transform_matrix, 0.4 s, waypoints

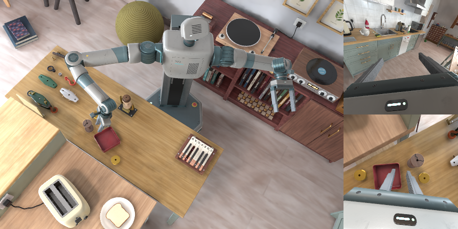R 458 -529 125, 12 -32 -94, -94 -35 0, 40. L 450 534 450, 94 12 -32, 23 -91 35, 128. Base. Camera 1186 -225 1945, -41 8 -91, 0 100 8
right matrix: 0.328 -0.937 0.118 0.458 -0.881 -0.349 -0.320 -0.529 0.341 0.001 -0.940 0.125; gripper: 0.040
left matrix: 0.247 0.233 0.940 0.450 0.402 -0.908 0.119 0.534 0.881 0.349 -0.318 0.450; gripper: 0.128
base: 0.000 0.000 0.000

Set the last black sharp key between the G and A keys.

right matrix: 0.156 -0.985 0.075 0.355 -0.885 -0.174 -0.432 -0.647 0.438 0.001 -0.899 0.125
left matrix: 0.247 0.234 0.940 0.450 0.402 -0.908 0.120 0.534 0.882 0.349 -0.318 0.450
